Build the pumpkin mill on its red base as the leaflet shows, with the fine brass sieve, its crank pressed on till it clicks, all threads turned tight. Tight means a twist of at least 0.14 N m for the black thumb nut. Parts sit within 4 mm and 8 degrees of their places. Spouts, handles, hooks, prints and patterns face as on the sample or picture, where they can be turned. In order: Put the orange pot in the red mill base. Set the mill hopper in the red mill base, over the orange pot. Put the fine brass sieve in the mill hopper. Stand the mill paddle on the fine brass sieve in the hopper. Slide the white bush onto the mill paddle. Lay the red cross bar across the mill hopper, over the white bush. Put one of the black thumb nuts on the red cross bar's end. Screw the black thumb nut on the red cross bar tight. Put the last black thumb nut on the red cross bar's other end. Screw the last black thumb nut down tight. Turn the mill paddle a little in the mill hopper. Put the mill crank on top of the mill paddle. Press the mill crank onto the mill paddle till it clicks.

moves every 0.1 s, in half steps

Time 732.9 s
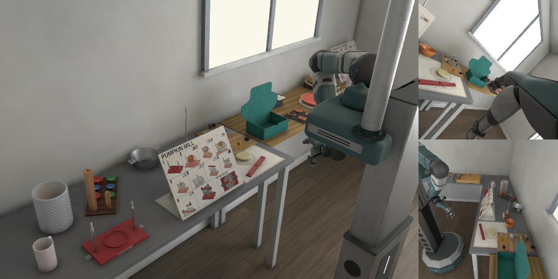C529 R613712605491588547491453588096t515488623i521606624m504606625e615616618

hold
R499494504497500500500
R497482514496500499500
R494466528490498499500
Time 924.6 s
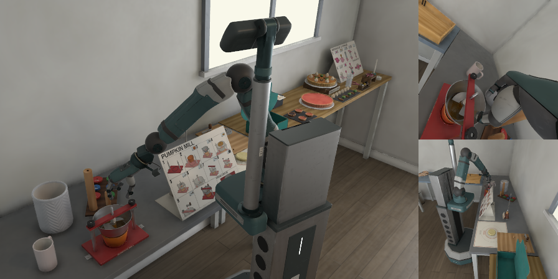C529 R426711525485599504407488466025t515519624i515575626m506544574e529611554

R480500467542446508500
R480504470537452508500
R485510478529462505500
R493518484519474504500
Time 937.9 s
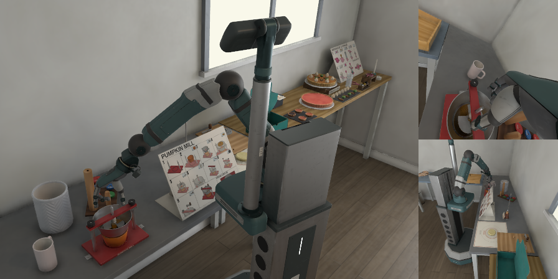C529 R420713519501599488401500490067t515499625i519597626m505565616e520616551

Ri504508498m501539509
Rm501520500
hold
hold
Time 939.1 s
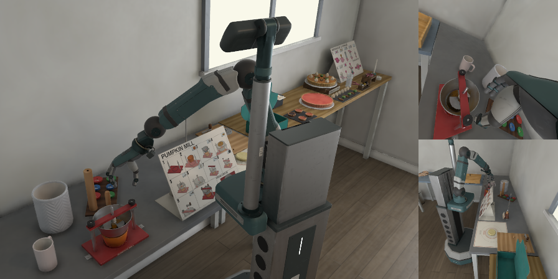C529 R431703534500599489400500497053t515514624i524580625m506584625e538607558

R556446583501514498500t500502500i500495500m500489500
R556446583503516499500t500501500i500497500m500495500
R557448584503516499500t500498500i499500500m500501500
R555450588501518498500t501508499i499495499m500498499
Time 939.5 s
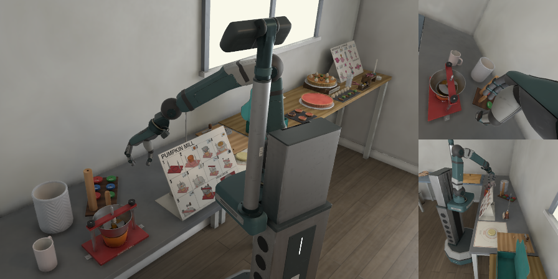C529 R443691551498599490400499509038t515520624i524572625m506573625e556604562

R554452589501520498500t500502500i500499500m500498500
R552454593503520499500t501509499i500496500m500495499
R551458595504522498500t500499501i500502501m500499501
R549462598502524497500
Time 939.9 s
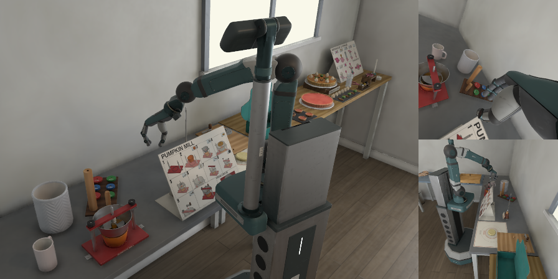C529 R456680572497600491403499525029t516526624i524569625m506571625e570604561

R547466602501526498500i500502500
R548470604503528499500
R549472607503528499500
R546476608504528498500
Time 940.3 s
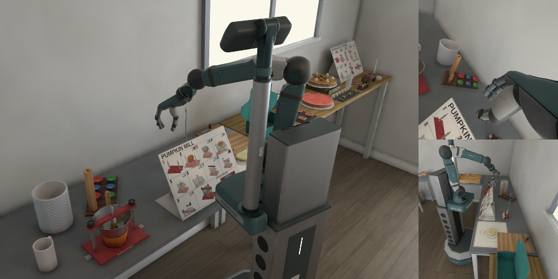C529 R466674592496600493410499544033t515523625i523571625m506572626e577605557

R545480610504528498500
R544482611502528497500
R544482611502528497500
R544486611503528499500
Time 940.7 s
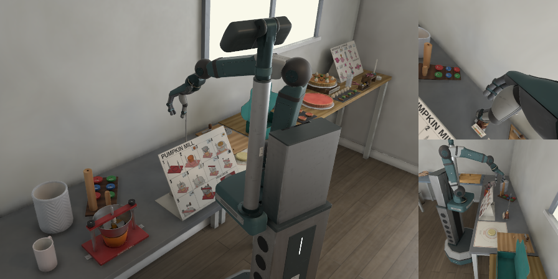C529 R474670614496600494421500562033t515523625i523571625m506572626e575605554

R545490614503528499500
R543498613504526498500
R541508612504524498500
R541518612503524499500
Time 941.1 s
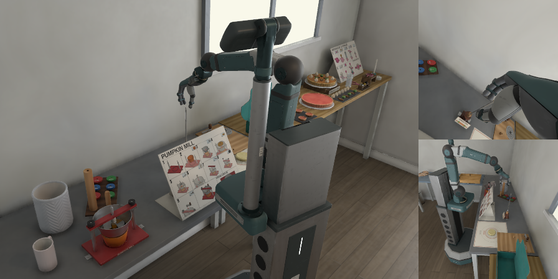C529 R483669637496600497434500576033t515523625i523571625m506572626e568604557

R540528611501522498500
R536538609501520498500
R534544605503518499500
R533552602503516499500
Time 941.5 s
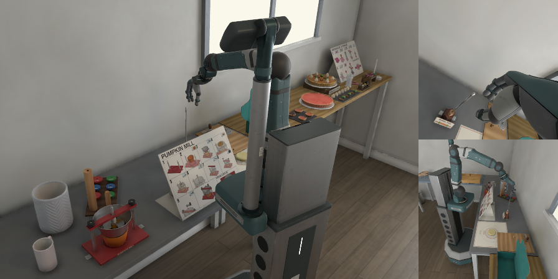C529 R489677659497600498447500585033t515523625i523571625m506572626e560604567

R530558599501514498500
R527564597501514498500
R528564595503512499500
R528564595503512499500
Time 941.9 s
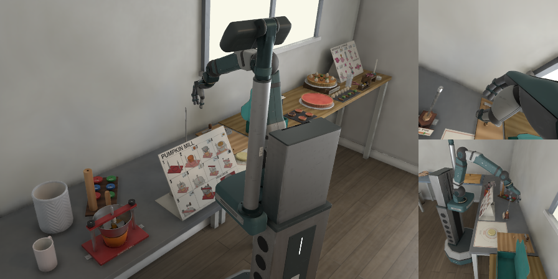C529 R495689678498600498456501590033t515523625i523571625m506572626e552606582

R526564594503512499500
R526564594501510498500
R526564594501510498500
R526564594503510499500
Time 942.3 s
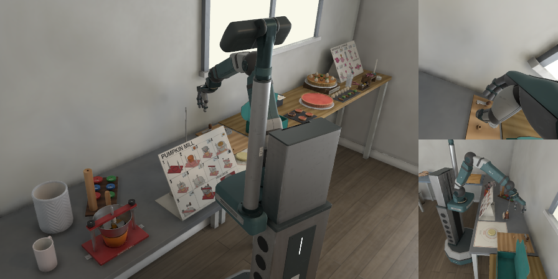C529 R500703698499600498463501593033t515523625i523571625m506572626e547614599

R525564593503508499500
R525564593503508499500
R526566591503508499500
R524568590501506498500
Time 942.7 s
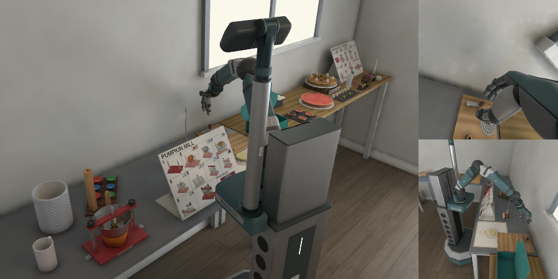C529 R505716717499600499469500595033t515523625i523571625m506572626e544625616

R525570589501506498500
R521572579503506499500
R517570566
R511558541503502499500
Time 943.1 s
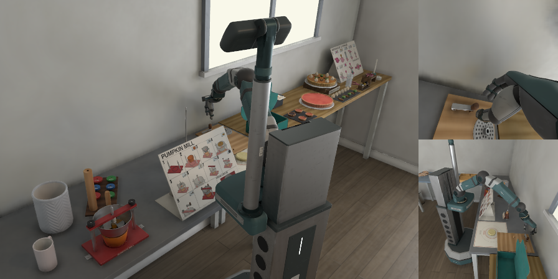C529 R509731734500600499472501596033t515523625i523571625m506572626e543641630

R507540520502502501500
R503520506
R501508503
hold
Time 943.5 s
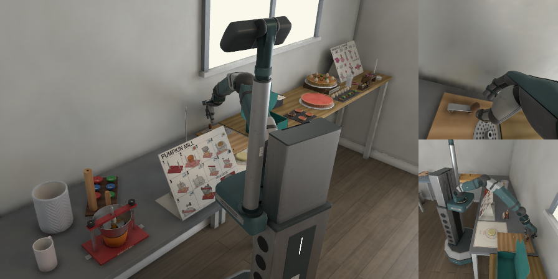C529 R510736737500600500473500596033t515523625i523571625m506572626e543645633

hold
R499514502
R498528503
R498536503
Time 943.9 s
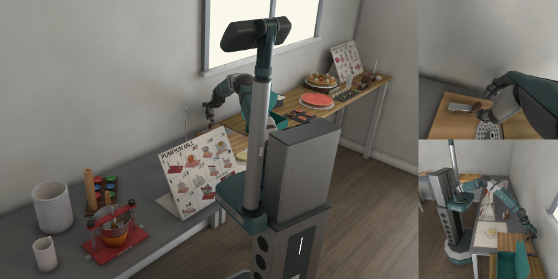C529 R510738737500600500473500596033t515523625i523571625m506572626e543647634

R500536500
R501532498
R500526500
R500516500
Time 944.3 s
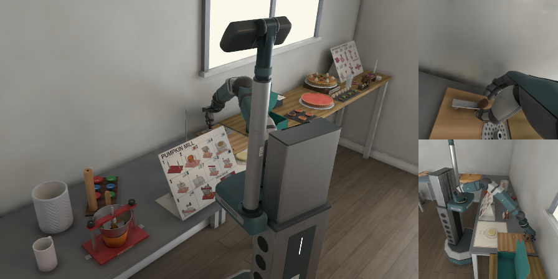C529 R510746737500600500473500596033t515523625i523571625m506572626e542651636

hold
hold
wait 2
Rt500506500i500496500m500494500
hold
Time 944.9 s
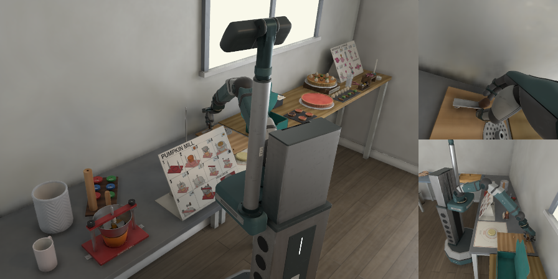C529 R510747737500600500473500596029t516525625i523569625m506569626e542651636

Rt500506500i500496500m500494500
Rt500506500i500495500m500494500
Rm500494500
Rt499505500i500495500m500494500
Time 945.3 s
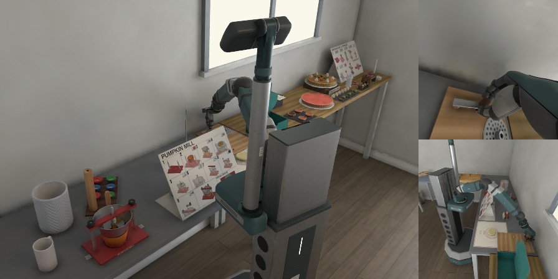C529 R510747737500600500473500596016t516532625i523564625m506562626e542651636

Rt499505499i500495500m500494499
Rt500501499i500495500m500499499
Ri500495500
Rt500506499i500499500m500497499
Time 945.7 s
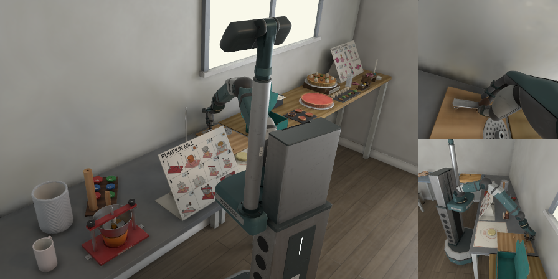C529 R510747737500600500473500596014t515531624i524560626m506560625e542651636

Rt501511498i500498499m500495499
Rt501513497i499498498m500494498
Ri499496498
Rm500494498
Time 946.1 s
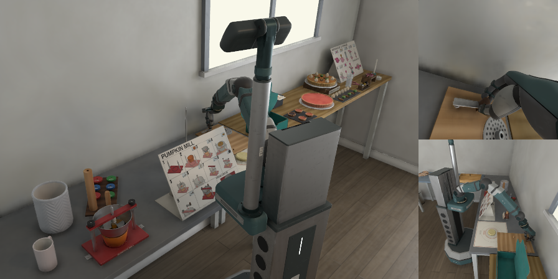C529 R510747737500600500473500596011t516534625i524561625m506560626e542651636

R500492500i499495499
R500480500m500493498
R498462496m499493497
R495446488500498500500t500511497
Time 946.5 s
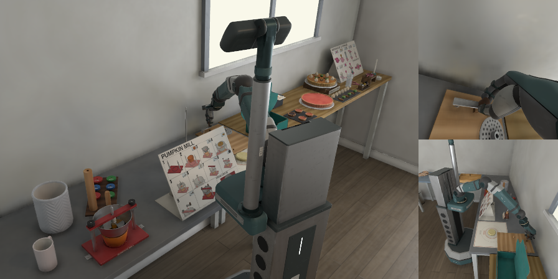C529 R510743737500600500473500596011t516534625i524561626m507559626e542649635

R489428475498496499500t500512496i499494498
R481414461498496499500t500514496m500493497
R475408448500494500500
R471410442500492500500i499494498
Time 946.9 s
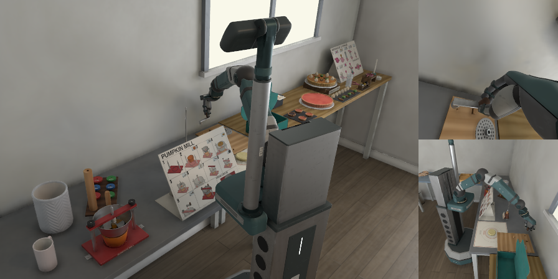C529 R505723727500600501469499595011t516534625i524561625m506559626e543636626

R471412439498492499500m500492497
R469412438498492499500
R468412435500492500500
R468412435500492500500
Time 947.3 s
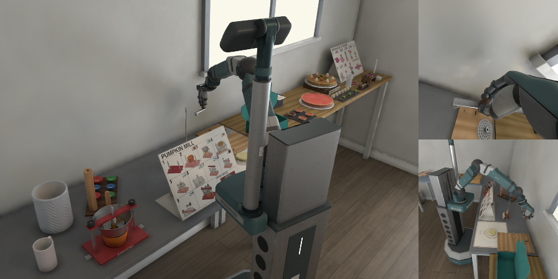C529 R499704714500600501463499593011t516534625i524561625m507559626e544623613

R467412437498492499500
R467412437498490499500
R467412437498490499500
R467414434498490499500
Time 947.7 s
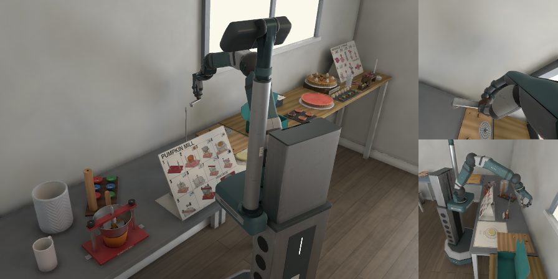C529 R493685700500600500456500590011t516534625i524561625m507559626e546614599

R466418432497490501500
R463426425500488500500
R459434419500486500500
R456444412498484499500
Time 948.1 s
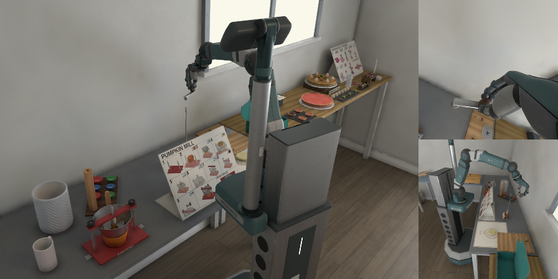C529 R486671686500600501449499586011t516534625i524560625m507559626e548608587

R452456407498482499500
R450468404500482500500
R450480399499480502500
R448492398497480501500
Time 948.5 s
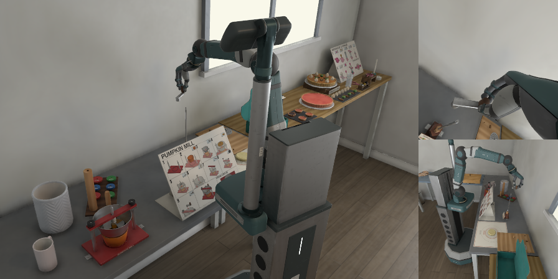C529 R475663663500600501436500577011t516534625i524560625m507559626e552605576

R446502397498478499500
R447506395500476500500
R447508395499476502500
R447508395497476501500
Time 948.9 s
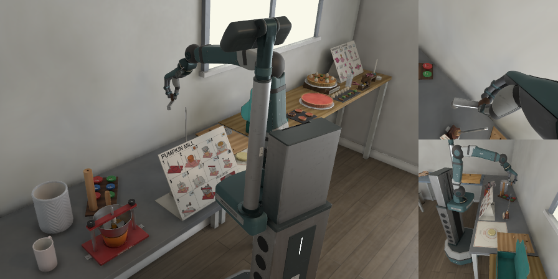C529 R465664641500600501424500565011t516534625i524560625m507559626e556604569

R447512395498476499500
R447514393500474500500
R447514393499474502500
R446516394497474501500
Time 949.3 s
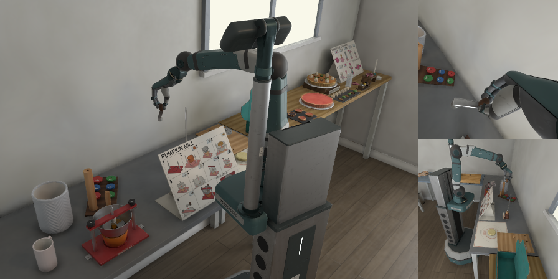C529 R455667620500600501413500549011t516534625i524560625m507559626e558604565

R447520395497474501500
R447524395499474502500t500514495m499491495
R450528395499474502500
R450530395498476499500
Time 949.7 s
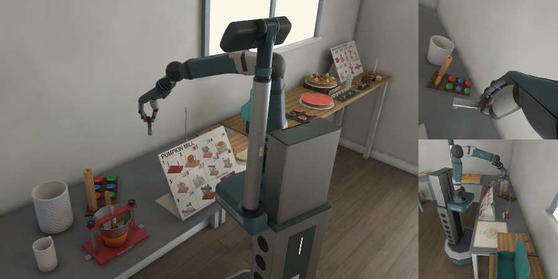C529 R445672599500600501405500531011t516534625i524560625m506559625e556604565

R449532396498476499500
R449536396499476502500
R451538397499476502500
R453538398499478502500
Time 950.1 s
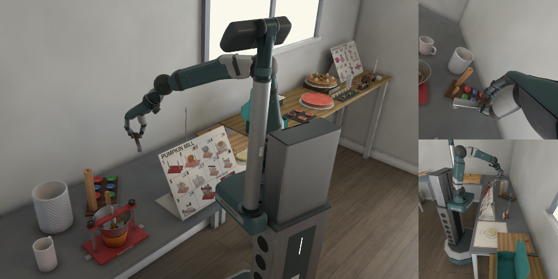C529 R434680578500600501401500514011t516534625i524560625m506559625e549604565

R451538397499478502500
R452538396497478501500
R454540397498480499500
R453540398499480502500
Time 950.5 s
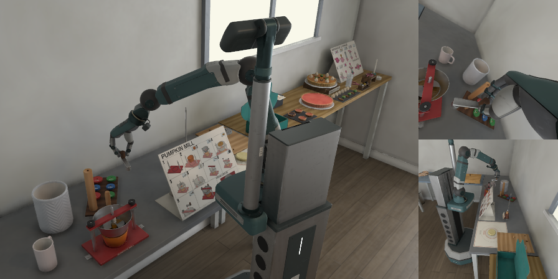C529 R426687560501600500400501500011t516534625i524560625m506559625e539607562

R453540398499480502500
R454542399499482502500
R456548405499484502500
R460554417500486500500
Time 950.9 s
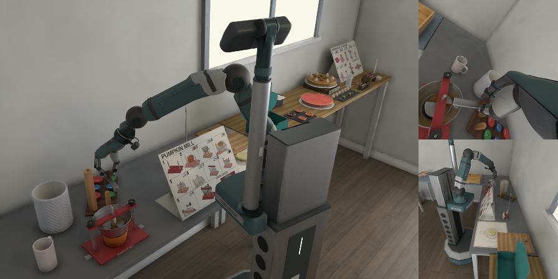C529 R415697537500600500401500485011t516534625i524560625m506559625e526612557

R470552436500490500500
R484542463
R495528481499498502500
hold
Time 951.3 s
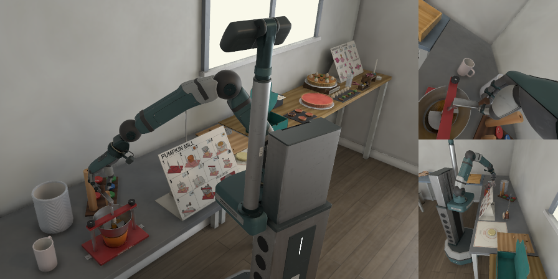C529 R412705530500600500402500481011t516534625i524560625m506559625e519616554

hold
hold
hold
R502506501497504501500
R502512504496506500500
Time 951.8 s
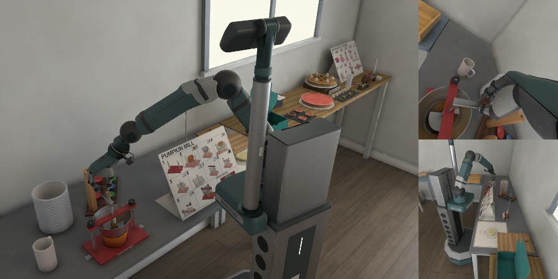C529 R412706530500600499401500483011t516534625i524560625m506559625e519616554

R502514504497506498500
R502514501
R502514501
R502514501
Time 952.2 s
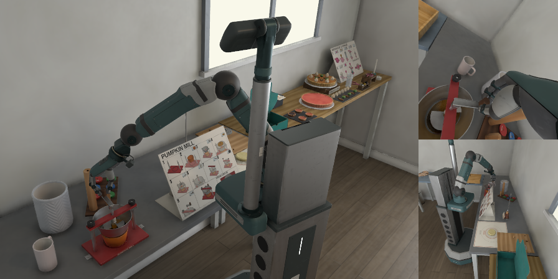C529 R412709530501600498401500485011t516534625i524560625m506559625e518617554

R500512500t499514496
R500510500
hold
hold
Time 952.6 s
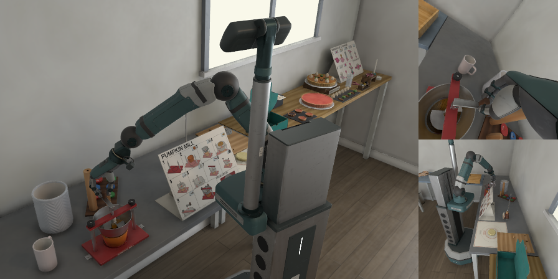C529 R412711530501600498401500485011t515533625i524561625m506559625e517617554

hold
R500500500t500507498i500498499m500496498
Rt500500499i500499500m500499500
Rt500498500i500502500m500502500
Rt500496500i500504500m500504500
Rt500490500i500511500m500511500
Rt500486500i500515500m500517500
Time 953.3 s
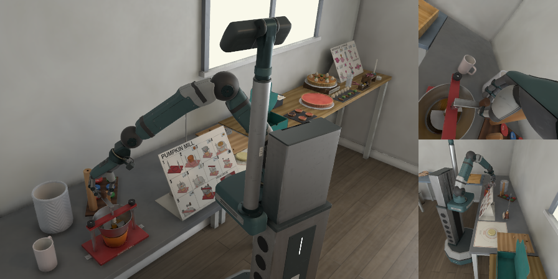C529 R412711530501600498401500485025t515526625i524567625m506566625e517617554

Rt500490500i500510500m500512500
Ri500504500m500505500
hold
hold
R502492501
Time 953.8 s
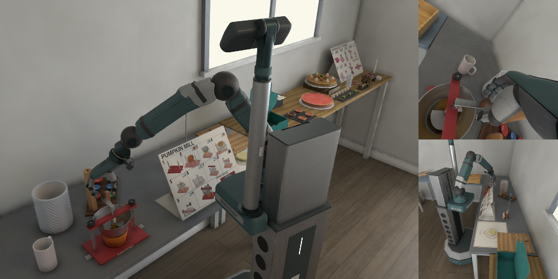C529 R412711530501600498401500485040t515519625i524574625m506574625e517617554

R502478501
R501466494
R501464482500496500500
R505484464502490501500
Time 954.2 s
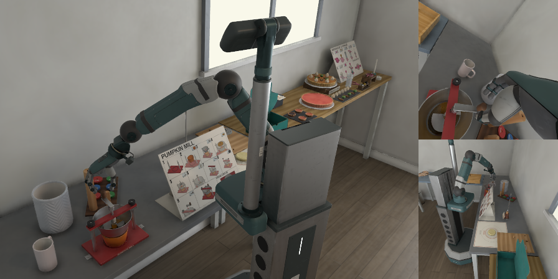C529 R413705529501600498401500484040t515519625i524574625m506574625e519616554

R507516444503484502500
R507536444503486502500
R504536461502490501500
R504524481
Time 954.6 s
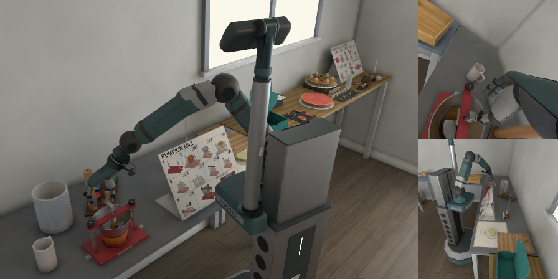C529 R414711519500600500403500474040t515519625i524574625m506574625e517618550

hold
R502502497
hold
hold
R499506502
